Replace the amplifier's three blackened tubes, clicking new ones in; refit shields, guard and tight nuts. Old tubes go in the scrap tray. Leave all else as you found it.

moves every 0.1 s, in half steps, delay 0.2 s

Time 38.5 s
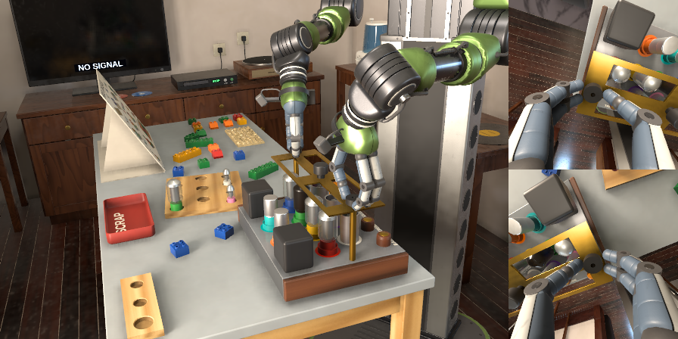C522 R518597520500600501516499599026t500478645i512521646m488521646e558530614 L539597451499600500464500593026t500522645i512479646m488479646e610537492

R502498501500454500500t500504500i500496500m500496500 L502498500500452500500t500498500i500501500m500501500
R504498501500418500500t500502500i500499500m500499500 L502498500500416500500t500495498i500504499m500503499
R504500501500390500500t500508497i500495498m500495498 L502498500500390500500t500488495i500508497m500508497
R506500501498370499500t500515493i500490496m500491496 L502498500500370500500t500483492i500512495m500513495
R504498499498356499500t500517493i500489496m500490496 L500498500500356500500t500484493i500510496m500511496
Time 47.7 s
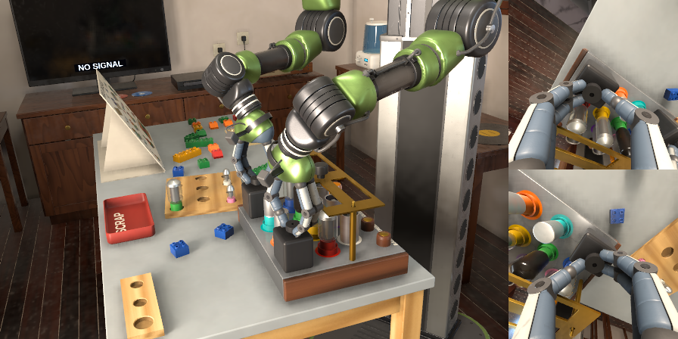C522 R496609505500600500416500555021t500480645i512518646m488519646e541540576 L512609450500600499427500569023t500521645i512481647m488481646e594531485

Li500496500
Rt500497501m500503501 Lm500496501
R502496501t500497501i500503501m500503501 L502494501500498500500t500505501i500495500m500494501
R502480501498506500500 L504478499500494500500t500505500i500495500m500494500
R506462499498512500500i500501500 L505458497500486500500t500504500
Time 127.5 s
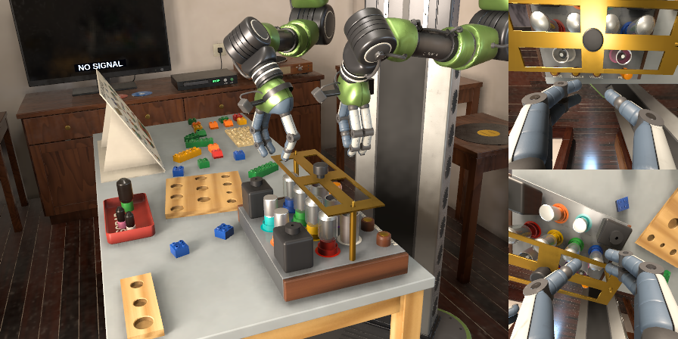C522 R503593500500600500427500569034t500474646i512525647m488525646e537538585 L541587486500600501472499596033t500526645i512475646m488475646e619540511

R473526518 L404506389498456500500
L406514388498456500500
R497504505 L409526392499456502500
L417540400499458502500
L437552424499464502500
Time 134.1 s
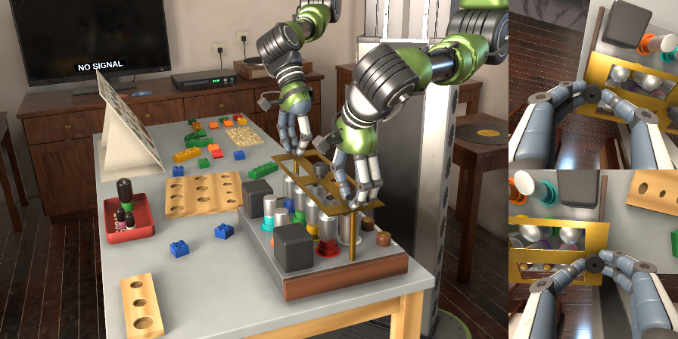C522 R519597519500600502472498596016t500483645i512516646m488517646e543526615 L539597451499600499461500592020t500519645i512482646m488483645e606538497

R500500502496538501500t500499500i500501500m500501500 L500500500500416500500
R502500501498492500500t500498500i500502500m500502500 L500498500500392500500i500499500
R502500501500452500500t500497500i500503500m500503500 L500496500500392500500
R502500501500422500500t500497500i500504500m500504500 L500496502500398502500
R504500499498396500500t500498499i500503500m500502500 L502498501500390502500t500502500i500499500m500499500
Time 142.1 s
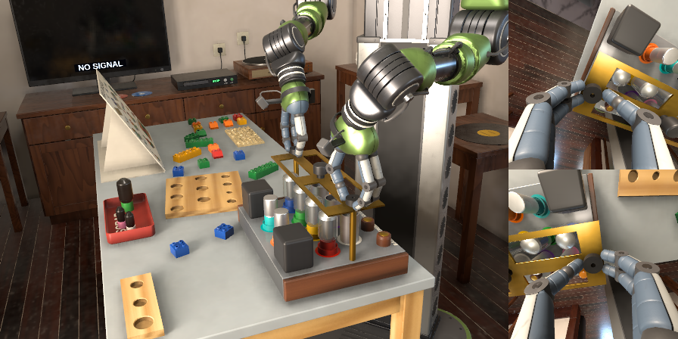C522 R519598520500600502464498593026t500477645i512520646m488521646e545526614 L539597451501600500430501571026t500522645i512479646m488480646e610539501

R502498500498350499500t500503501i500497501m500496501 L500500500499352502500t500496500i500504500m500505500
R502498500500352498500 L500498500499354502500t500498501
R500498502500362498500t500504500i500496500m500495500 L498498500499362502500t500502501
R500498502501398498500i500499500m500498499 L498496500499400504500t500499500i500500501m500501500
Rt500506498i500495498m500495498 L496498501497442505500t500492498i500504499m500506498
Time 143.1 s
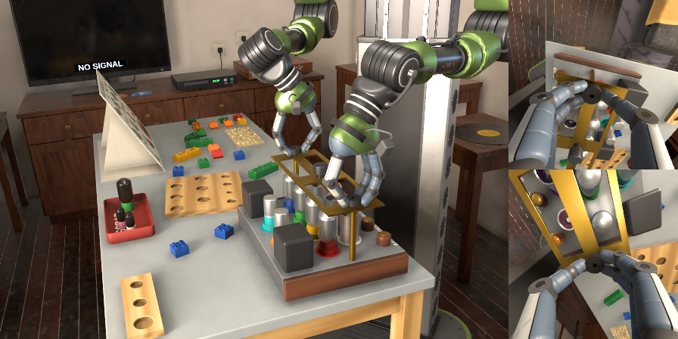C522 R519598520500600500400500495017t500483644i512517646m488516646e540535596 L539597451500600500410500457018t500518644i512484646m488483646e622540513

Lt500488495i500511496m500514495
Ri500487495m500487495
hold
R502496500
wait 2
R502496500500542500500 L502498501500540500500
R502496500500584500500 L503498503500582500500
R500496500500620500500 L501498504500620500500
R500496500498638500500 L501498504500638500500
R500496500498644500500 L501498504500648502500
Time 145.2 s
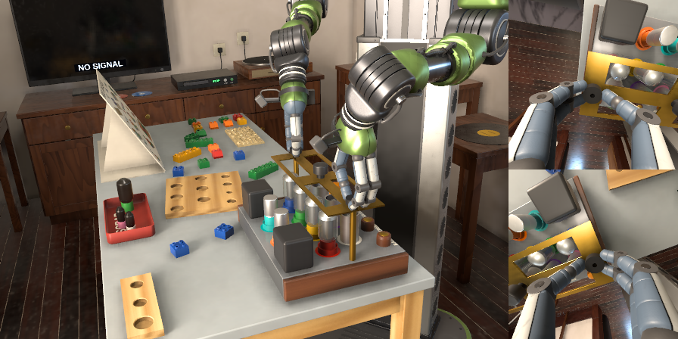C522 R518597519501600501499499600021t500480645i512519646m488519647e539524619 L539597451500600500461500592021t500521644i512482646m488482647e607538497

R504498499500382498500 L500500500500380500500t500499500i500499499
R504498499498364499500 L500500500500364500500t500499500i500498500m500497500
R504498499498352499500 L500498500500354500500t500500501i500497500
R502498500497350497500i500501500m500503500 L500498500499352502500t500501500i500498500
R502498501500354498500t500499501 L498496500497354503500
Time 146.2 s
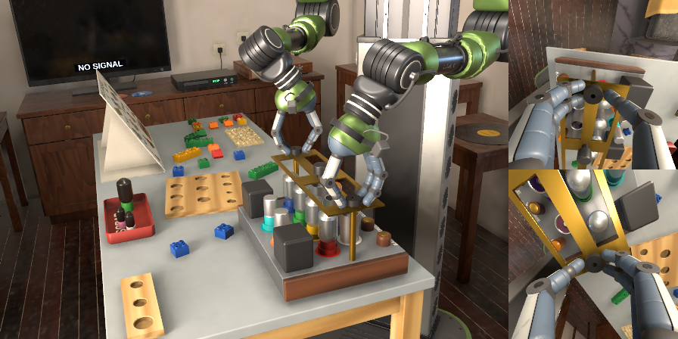C522 R519597520500600500400500499022t500480646i512519647m488518647e540535596 L539597451500600500408500460026t500524646i512481647m488481647e622540512

R502500500500624500500t500507497i500496498m500493497 L501498504500624500500t500486495i500509496m500509496
R502500500500640500500t500511495i500493497m500490496 L499498502500642502500t500484493i500512495m500512495
R500498500500648500500t500512495i500491497m500489496 L499496502500650502500t500488496i500508498m500509497
R500498500498648500500t500513495i500490497m500488496 L501496504501650504500t500487495i500508497m500510496
R500498502498634500500t500514494i500489496m500487495 L501496504501634504500i500509497
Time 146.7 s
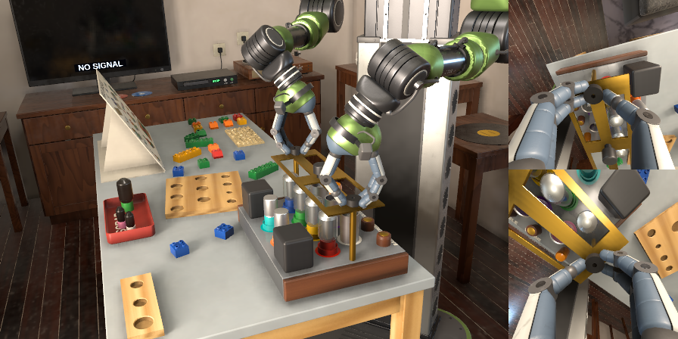C522 R519597519500600501419499559018t500482645i512517646m488517646e546530606 L539598451501600500403501523018t500519644i512485645m488484645e616540507

R500498502496616501500 L501496504502616501500t500486495i500510496m500512496
R500496502496600501500t500512496i500491497m500490497 L501496504502600500500t500489496i500508497m500509497
R500496500496572501500t500505499i500497499m500496499 L501496504502574500500t500496499i500503499m500503499
Rt500499500i500501500m500501500 Lt500501500i500499500m500499500
R502498501499496502500t500498500i500502500m500502500 L502496501500494500500t500502500i500498500m500498500
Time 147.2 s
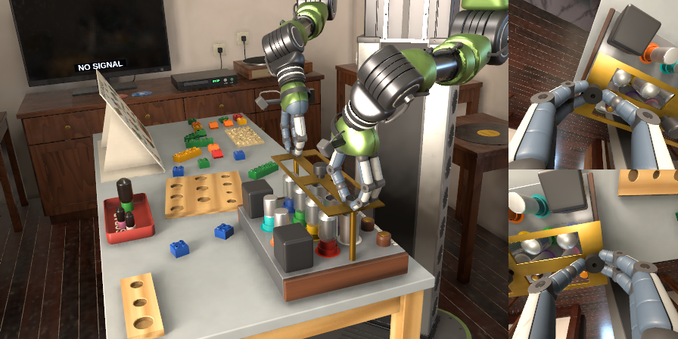C522 R518597519501600502490498600017t500482645i512517646m488517646e540525618 L539598451500600499453501588018t500519644i512485645m488484646e607538497

R502498501499454502500t500497500i500503500m500503500 L502496501500454500500t500503500i500498500m500498500
R504498501500426502500t500497500i500503500m500503500 L502498500500424500500
R504498499498400500500 L502498500500398500500t500501500
R504498499498378499500 L500500500500376500500t500499500
R504498499498360499500 L500498500500360502500
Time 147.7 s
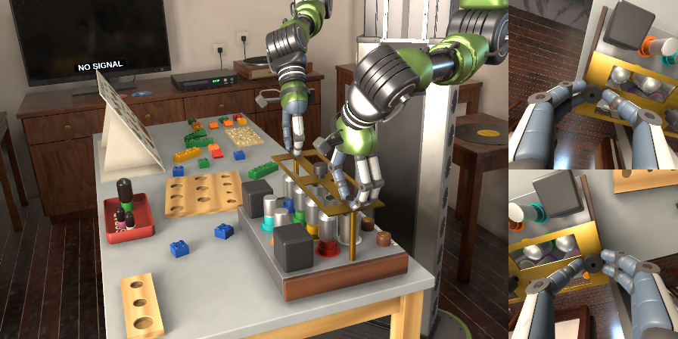C522 R519597520500600501476498597025t500478645i512521646m488521647e544526615 L539597451500600500441501581024t500522644i512482646m488481646e610538500

R504498499498352499500i500499500m500498500 L500498500499352502500t500503501i500500501m500500501
R502498500498352499500t500504500i500496500m500495500 L500498500499352502500i500503501m500503501
R500498502500354498500 L500498500499356502500m500504501
R500498502501382498500i500496501m500499500 L498496500499384504500t500499500i500501500m500501500
R500498502501424498500t500499500i500501500m500499499 L496496501497426505500t500492498i500504498m500504498
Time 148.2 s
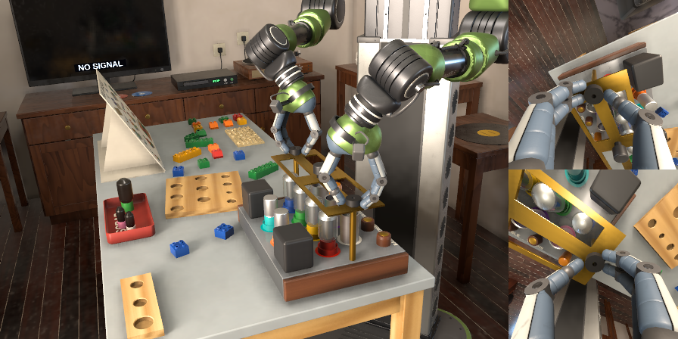C522 R519597520499600500408499538023t500479645i512520646m488519647e543533601 L539598451502600500400502498025t500525645i512483647m488482647e619540511

Rt500505498i500495498m500495498 Lt500496501i500501500m500502500
R500498500502486500500t500511496i500490497m500490497 Lt500497501i500500501m500501500
Rt500513495i500489496m500489496 Lt500499500i500503499m500505498
Rm500488496 Lt500493497i500508497m500510497
Rt500512495i500489496 Lt500487494i500513495m500514495
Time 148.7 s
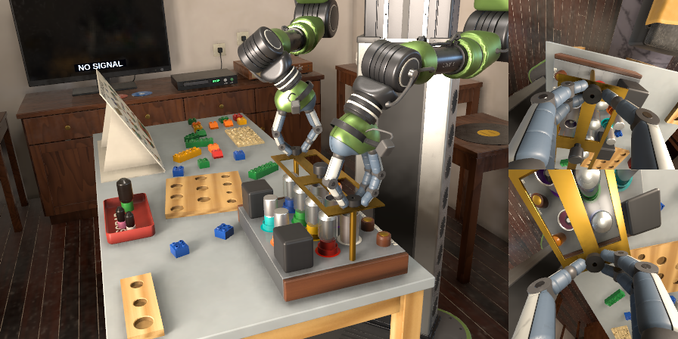C522 R519597520500600500400500496018t500482644i512518646m488517646e540535596 L539597450500600500410500457021t500520646i512483647m488481648e622540513

Lt500486494m500514495
Rt500513495m500488496 Lt500486494i500513495m500515494
R502498500500522500500 L500498502500522500500
R502498500500562500500t500514495i500489496m500487496 L500498502502562500500t500487495
R502498500500602500500m500487495 L501498504502602500500i500513495m500515495
R500498500498630500500 L501498504500628500500
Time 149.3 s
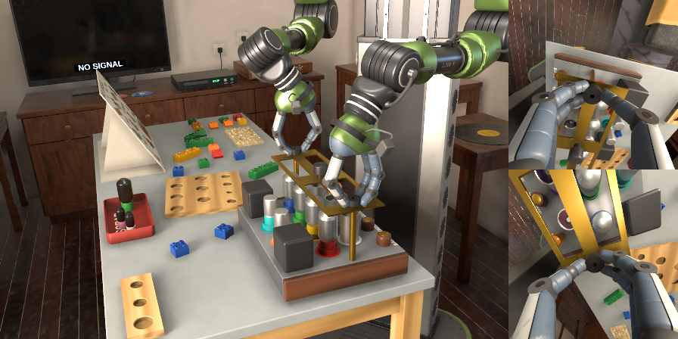C522 R519597520500600500400500500017t500483644i512517646m488517646e541534597 L539597451500600500408500462017t500518644i512485646m488483647e621540512

R500498500498642500500 L501498504500642502500
R500498500498646500500 L501498504500648502500
R500498500498642500500 L501498504500646502500
R498498500498628500500 L501498504502630501500
R499498502498614500500 L501498504502614501500
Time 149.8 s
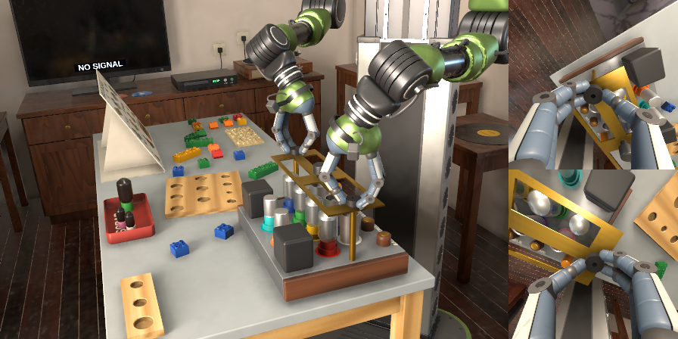C522 R519597520500600501437499578017t500483644i512517646m488516646e546528610 L539598451501600499412501547017t500519644i512486646m488484647e613539504

R500498500496594501500t500509497i500493498m500492497 L503496505502596501500t500490497i500508497m500509497
R500498500496564501500t500502499i500499499m500498499 L503496505502566500500t500498499i500502499m500502499
R502498500497528503500t500499500i500501500m500501500 L503498503502530500500t500501500i500499500m500499500
R502498501499482502500t500498500i500502500m500502500 L503498503500482500500t500503500i500498500m500498500
R503500503500444502500t500497500i500503500m500503500 L502498501500442500500t500504500i500498500m500498500
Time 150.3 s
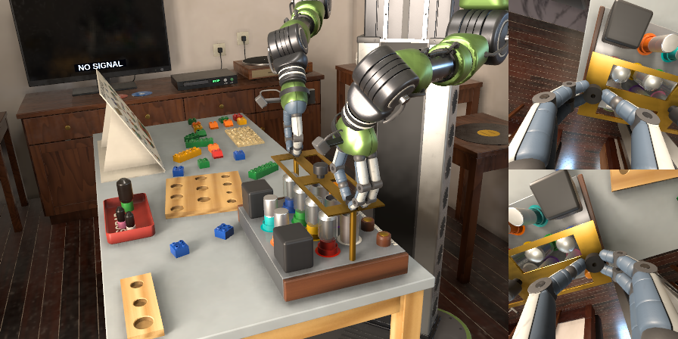C522 R518597519501600501500499600019t500482644i512518646m488517646e538524619 L539597451500600500462500592019t500520644i512485646m488482647e606537496

R502500501500416500500t500497500 L502498501500414500500i500498500m500498500
R504498501500392500500 L502498500500390500500t500500499i500498499m500498499
R506498499498372499500 L500500500500370500500t500498500
R504498499498358499500 L500498500500356500500m500499500
R502498500497350497500 L498498500498350500500i500498500m500498500
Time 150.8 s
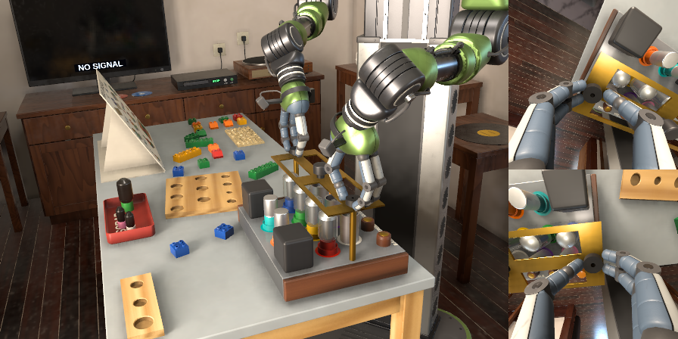C522 R519597520499600502457498590026t500477645i512521646m488521646e546527612 L539597451501600500426500567026t500523644i512481646m488479647e612539503

R502498500500352498500i500501500m500502500 L500496500499352502500
R500498502500358498500t500500501i500498500m500498500 L498498500497360503500t500502501i500501501m500502500
R502498501501392498500t500503501i500496500m500496500 L498496499497392505500t500502501i500503501m500505500
Li500504500
R502498501502502500500t500504500i500496500m500495500 L498498500499502502500i500504500m500505500
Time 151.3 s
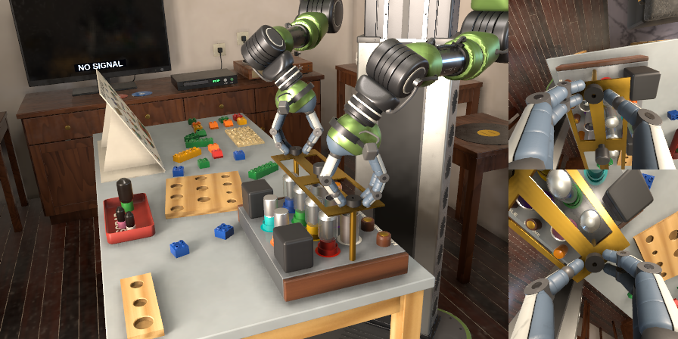C522 R519597520499600499401499514026t500478645i512521646m488521646e541534598 L539598451502600501403502475027t500523645i512480646m488479646e621540512

R500500500502564500500t500501500i500499500m500499500 L501498504500564500500t500497499i500502499m500502499
R500500500500610500500t500506498i500496499m500495499 L501498504500610500500t500491497i500506498m500506498
R500500500500634500500t500511495i500492497m500491496 L500498502500636502500t500485495i500510496m500510496
R500498500500646500500t500516493i500488496m500487495 L499498502501646504500
R500498500500650500500 L499498504501652504500t500487496i500509497m500509497
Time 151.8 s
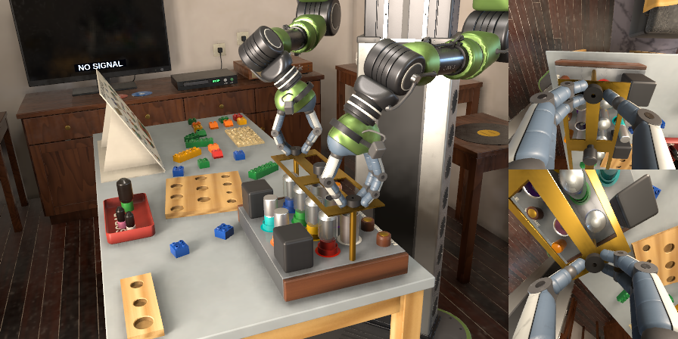C522 R519597520500600500406500533019t500481645i512518646m488518647e544532602 L539598451502600500400502493020t500521645i512485646m488483646e619540510

R500498502498640500500t500515494i500489496m500487495 L501496504501642504500t500486495i500510497m500510497
R500498502496624501500 L501496504502626501500
R500498502496608501500 L501496504502608500500
R500496502496588501500t500508497i500494498m500493498 L501496504502588500500t500492497i500506498m500506498
R502496500496558501500t500501500i500499500m500499500 L503496503502558500500t500499500i500501500m500501500
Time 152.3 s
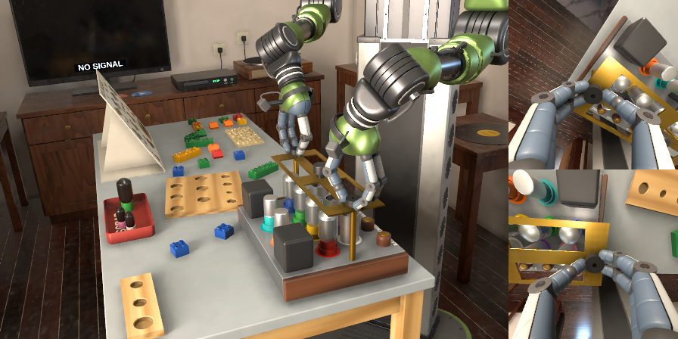C522 R519598519500600502471498596017t500482644i512517646m488517646e543526616 L539598451500600499437501578018t500520644i512485646m488484646e609538499

R502496501497518503500t500499500i500501500m500501500 L503496503502518500500t500502500i500499500m500499500
R502498501499472502500t500498500i500503500m500503500 L503498503500472500500t500503500i500498500m500498500
R502498501500438502500t500497500i500503500m500503500 L500498502500438500500i500498499m500498499
R504498501500412500500 L502500501500412500500
R506498499498388499500 L502500500500386500500t500499500
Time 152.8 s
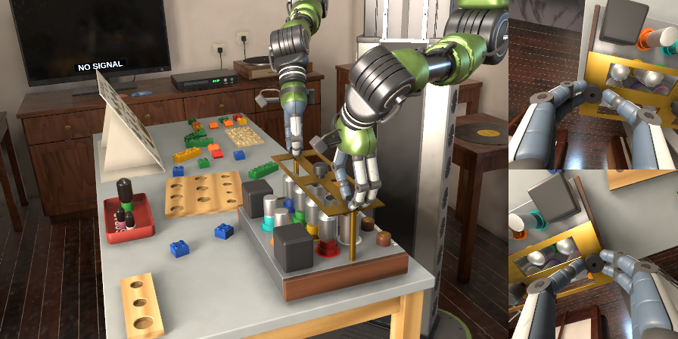C522 R518597520500600501493499600022t500479645i512519646m488519646e541525618 L539597451500600500456500590024t500522644i512482646m488481646e607538498

R504498499498368499500 L500500500500368502500
R503498497498356499500t500500499 L500498500499356502500
R502498500498352499500t500498500i500496500m500495500 L500498500499352502500t500497501i500503501m500502501
R502498501500354498500t500498501 L500496500499354502500t500502501
R500498502500364498500t500498501i500496500m500495500 L498496500499364502500i500503501m500503501
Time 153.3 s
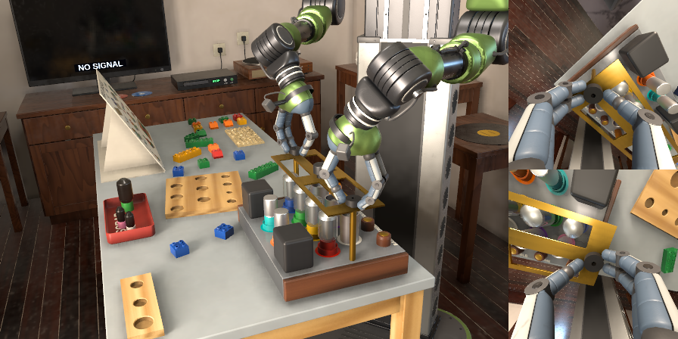C522 R519597520499600501423499564026t500478644i512521646m488521647e546531605 L539598451501600500404501529024t500522645i512482646m488481645e617540508

R500498500501402498500t500501500i500499499m500499499 L498496500497402505500t500499500i500499500m500499500
R500498500501444498500t500506498i500495498m500495498 Lt500491497i500504498m500504498
Rt500512496i500490497m500491497 L498498500t500485495i500509496m500508497
Rt500515495i500487496m500488496 Lt500486495i500511496m500510496
L500498502500498500500i500511496m500512496
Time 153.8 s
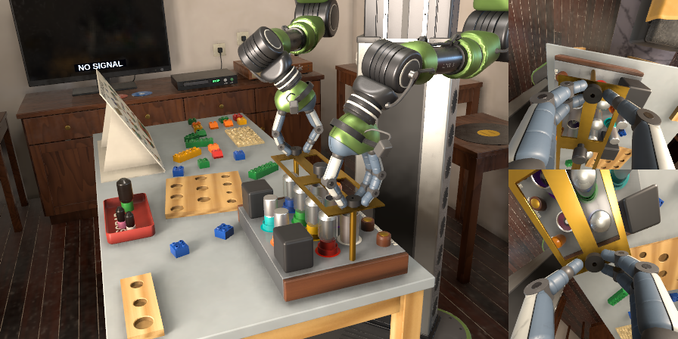C522 R519597520500600500400500497021t500479644i512519646m488517646e540535596 L539597451500600500409500458020t500520644i512483646m488482646e622540513

Rt500512496i500487496m500487495 Lt500487495i500513495m500513495
hold
Rt500511496
R502498500500522502500 L500498502500522500500
R502500500500562502500 L501498504502562500500
R502500500500602502500 L501498504502602500500
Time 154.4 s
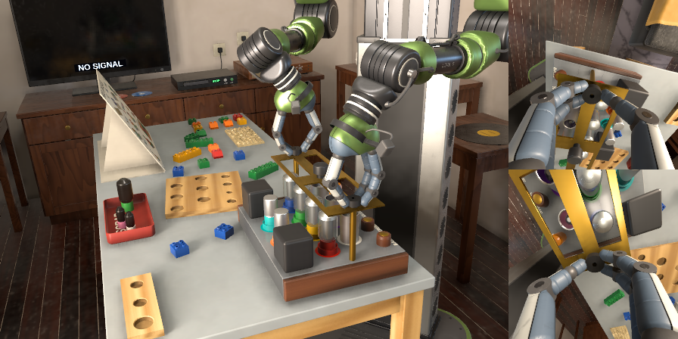C522 R519597520501600500400501497017t500483643i512517646m488516646e540535596 L539598451500600500409500458018t500518644i512484646m488482646e622540513

R502498500500630502500 L501498504500630500500
R500498500500644502500 L501498504500644502500
R500498500500648500500 L501498504500650502500
R500498500498644500500t500510497i500489496m500488496 L503498503502644501500
R500498500498628500500t500511496 L503496503502630501500
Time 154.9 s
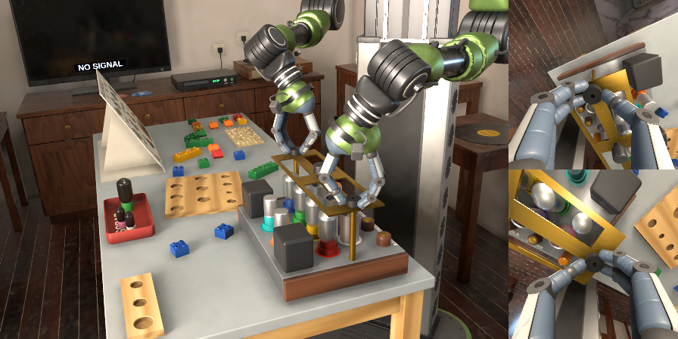C522 R519597520500600502429499571017t500482643i512517646m488516646e546529607 L539598451501600499407501538018t500519644i512485646m488483646e615540506

R500498500496614501500t500512496i500488496m500488496 L503496503502614501500
R500498500496594501500t500508497i500492497m500492497 L503496503502596501500t500491497i500507498m500508498
R502498500497564503500t500502499i500498499m500498499 L503496503502566500500t500498499i500502499m500502499
R502498500497528503500t500499500i500501500m500501500 L503498503500528500500t500501500i500499500m500499500
R502498500498482500500t500498500i500502500m500502500 L502498501500482500500t500502500i500498500m500498500
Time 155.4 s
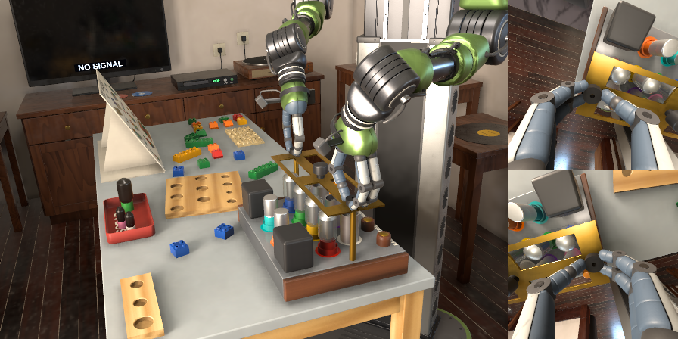C522 R519597520501600501497499600018t500481644i512517646m488516646e539525619 L539598451500600500460500591019t500519644i512484646m488482646e606538497

R502500501500444500500t500497500i500503500m500503500 L502498501500444500500t500503500i500498500m500497500
R502500501500416500500 L502498501500416500500t500502500
R504498499500392500500t500498500 L502498500500392500500t500501500
R506498499498372499500 L502498500500372500500t500499500
R504498499498358499500 L500498500500358500500
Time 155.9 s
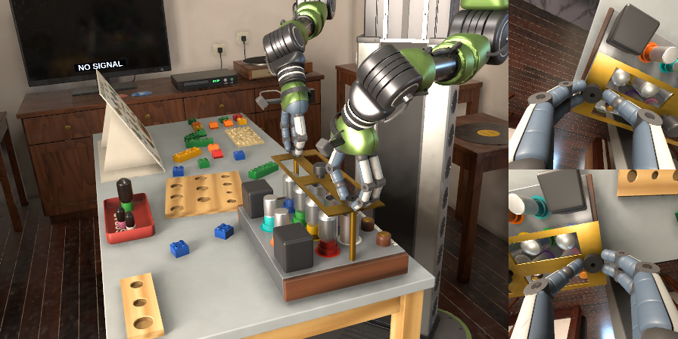C522 R519598520499600502465498594025t500478644i512520646m488520647e545526614 L539597451501600500431501573025t500522644i512481646m488479646e610539501

R502498500497352497500i500502500m500502500 L500498500499352502500
R502498500499352496500t500500501m500503500 L500498500499352502500
R500498502500358498500t500499501i500498500m500497500 L498498500499360502500t500502501i500502500m500501500
R502498501501392498500t500502501i500496500m500495500 L498498500499392504500i500504500m500504500
R500498502502436500500t500503501i500496500
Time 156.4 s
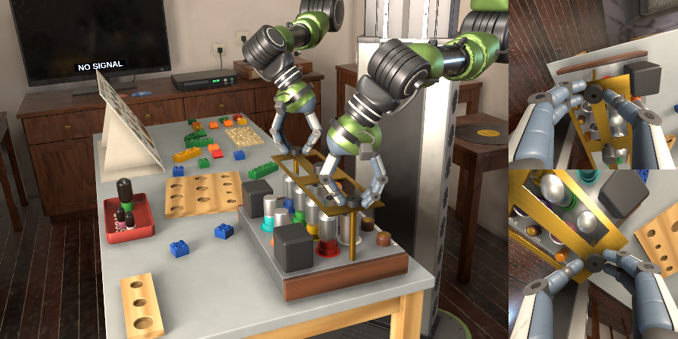C522 R519597520499600499403499523027t500477645i512522646m488521647e543533600 L539598451502600501401502483026t500523645i512482646m488479646e620540511

R502498501502502500500t500503501i500496500m500496500 L499498502499504502500m500504500
R500498502502564500500t500504500i500496500m500500499 L499498502498564500500i500500501m500501500
R502500500500610500500t500501500i500499500m500498500 L501498504500610500500t500495499i500504499m500503499
R502500500500634500500t500505498i500496499m500494498 L500498502500634500500t500489497i500508497m500506498
R500500500500646500500t500511495i500491496m500488496 L499498502500646502500t500484494i500513495m500511496
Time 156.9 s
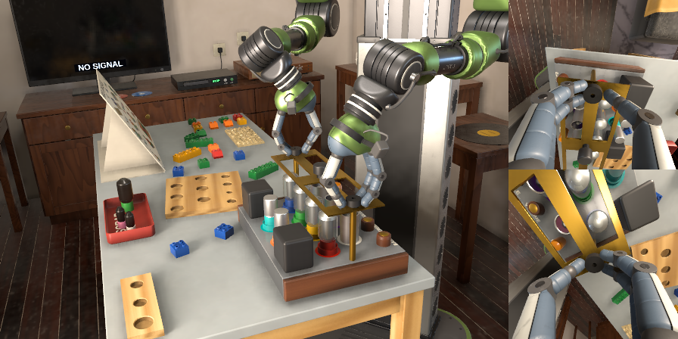C522 R519597520500600500403500524021t500480646i512518647m488519647e543533599 L539598451501600500401501484023t500523645i512483647m488482646e620540511

R500498502498650500500t500516493i500487495m500485494 L499498502501652504500t500485494i500512495
R500498502498642500500 L499496504503642503500t500490497i500509497m500506498
R500496502496626501500 L501496504503626503500
R500496502496610501500 L501496504502608501500t500490497i500510497m500507498
R502496500496588501500t500508497i500494498m500493498 L501496504502588500500t500494498i500506498m500504499
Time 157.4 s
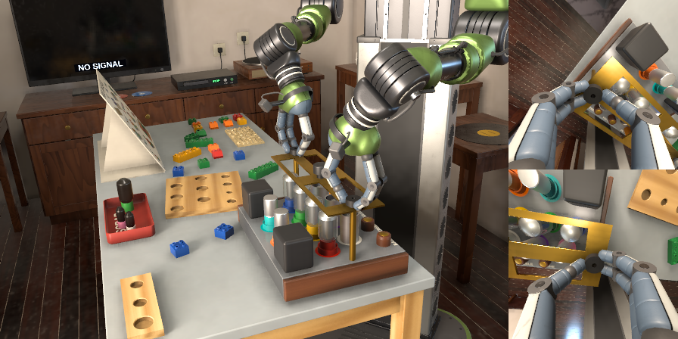C522 R518598519500600502464498593017t500482644i512516646m488516646e545526614 L539598451500600499431501573018t500520644i512485646m488485645e610539501

R502496500496558501500t500501500i500499500m500499500 L501496504500558500500t500499500i500501500m500501500
R502496500496518501500t500499500i500501500m500501500 L503496503500518500500t500501500i500499500m500499500
R502498501498474500500t500498500i500502500m500502500 L503498503500472500500t500503500i500498500m500498500
R504498501498438500500t500497500i500503500m500503500 L502498501500436500500t500503499i500498499m500498499
R504498501498412500500 L502500500500412500500
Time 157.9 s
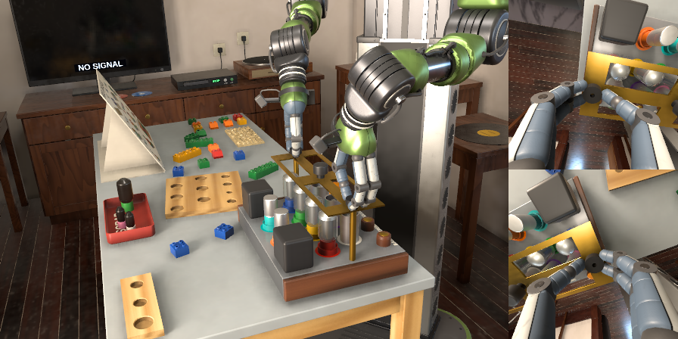C522 R518597520500600501497499600021t500480645i512518646m488518647e539524619 L539597451500600500460500591022t500521645i512482647m488482646e606538497

R506498499498388500500 L502500500500386500500t500499500m500499499
R504498499498370499500 L500500500500368500500t500499500m500499500
R503498497498356499500i500502500m500502500 L500498500500354502500t500500501i500496500m500498501
R502498500498352499500t500503501i500496500m500495500 L500498500499352502500t500498501i500504500m500502501
R500498500500354498500 L500498500499354502500i500504500m500502501
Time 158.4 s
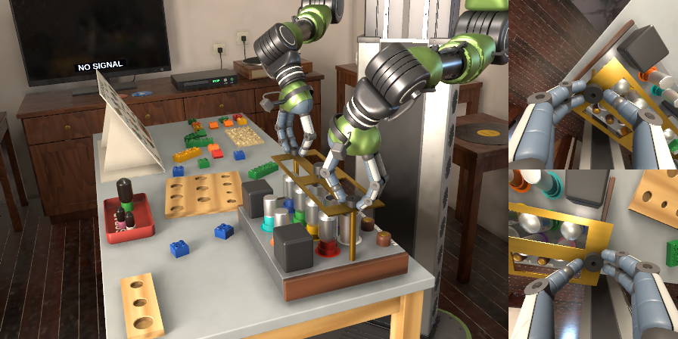C522 R519598520499600501430499571026t500477645i512521646m488521647e546529608 L539598451502600500408501538025t500522644i512481646m488480645e615539506

R500498502500364498500t500504500m500494500 L498496500499366502500t500502501m500503501
R500498502501402498500t500501500i500499500m500499500 L498496500497402505500t500502500m500504500
R502498501501444498500t500507497i500495498m500494497 Lt500495498i500502499m500502499
Rt500513495i500489496m500490496 L498498500t500487496i500507498m500507497
Rt500516494i500486495m500487495 Lt500482494i500511496m500512496
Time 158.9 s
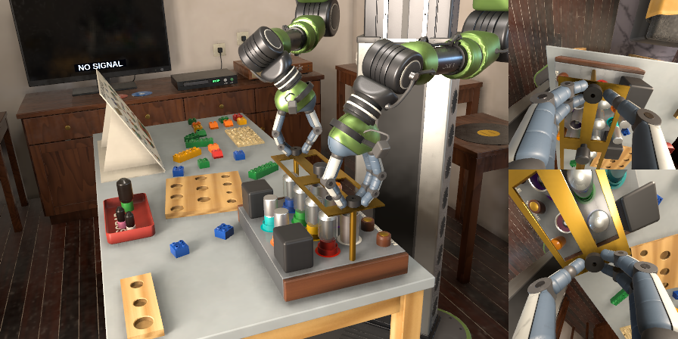C522 R519597520500600499400500499020t500481645i512519647m488517647e540534597 L539597451500600500409500460023t500522645i512484646m488482647e622540512

Rt500514494m500486495 Lt500486495i500512496m500512496
R500498500i500485495 Lt500486495i500513495m500514495
R500498500500522502500m500485495 L501498504502522500500t500487495
R500498500500562502500 L501498504502562500500
R500498498500602502500i500486495 L501498504501602498500
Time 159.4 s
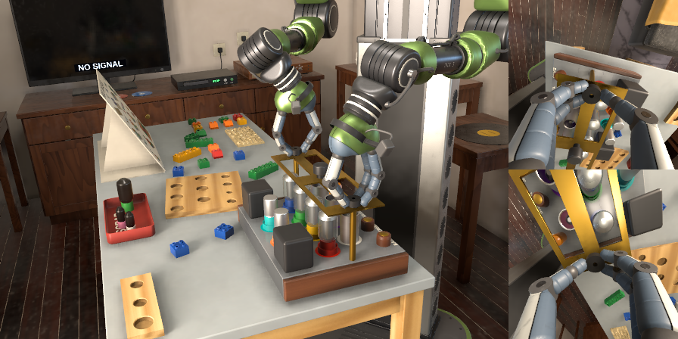C522 R519597520501600500400501497017t500483644i512518646m488517647e540535596 L539597450500600500409500459017t500517644i512484646m488482646e622540513

R500498498500630502500 L501498504500630500500
R500498498500642500500t500511496i500490496m500490496 L501498506500642502500
R500498500500648500500t500510497i500491497m500491497 L503498505500648502500
R500498500498642500500 L503498503502644501500
R500498500499628502500 L503498503502630501500
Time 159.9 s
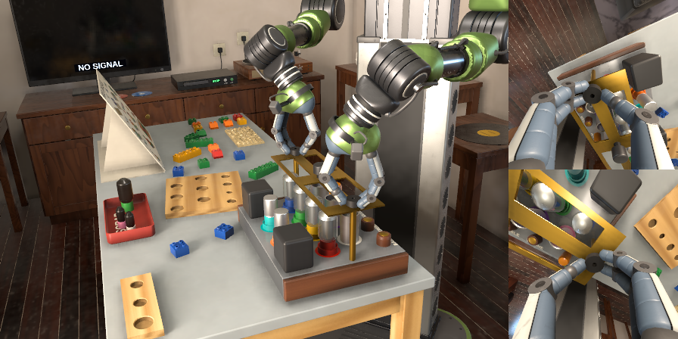C522 R519598520500600501430499571017t500482644i512517646m488516647e546529607 L539598451501600499407501538017t500518644i512485646m488483646e615540506

R500498500497612503500t500512496i500490497m500490496 L503498503502616501500
R500498500496594501500t500508498i500493498m500493498 L503498503502596500500t500491496i500508497m500508497
R500498500496564501500t500502500i500499500m500498500 L503498503502566500500t500498499i500502499m500502499
R502498500496528501500t500499500i500501500m500501500 L503498503501528498500t500501500i500499500m500499500
R502498501498482500500t500498500i500502500m500502500 L502498501500482500500t500502500i500498500m500498500
